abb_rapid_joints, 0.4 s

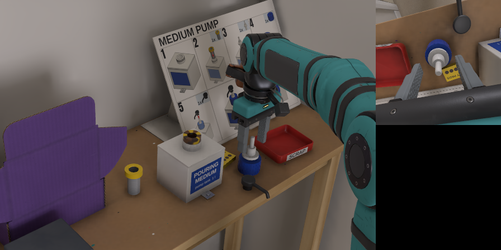R joints 42 7 100 0 73 -32, 552 -438 878, 0 1 -100, 17 99 0, 56. Camera 20 561 1639, 49 -68 -54, -79 -61 5
MoveAbsJ [41.8,7.2,100.1,0.1,72.9,-31.9], vmax, fine, tool0;
g_MoveTo 56.1;

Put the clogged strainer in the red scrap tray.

MoveAbsJ [38.7,5.4,93.5,0.1,81.3,-28.8], vmax, fine, tool0;
